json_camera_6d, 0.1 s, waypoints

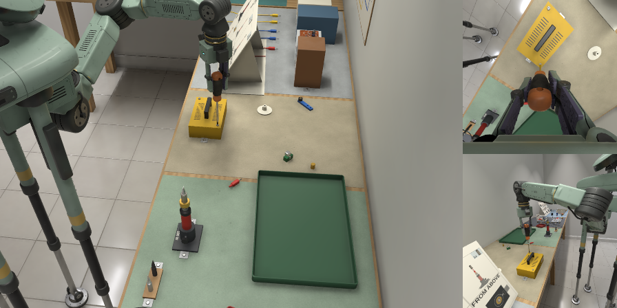R -46 -215 1457, -1 74 67, 85 -36 40, 31. Base. Camera 1038, 0 -74 -67
{"arm": {"position": [-0.046, -0.215, 1.457], "rotation": [-0.535, -0.572, 0.622, 0.845, -0.356, 0.399], "gripper": 0.031}, "base": [0.000, 0.000, 0.000]}

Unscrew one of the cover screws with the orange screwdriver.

{"arm": {"position": [-0.046, -0.212, 1.460], "rotation": [-0.533, -0.568, 0.627, 0.846, -0.354, 0.399], "gripper": 0.000}, "base": [0.000, 0.000, 0.000]}
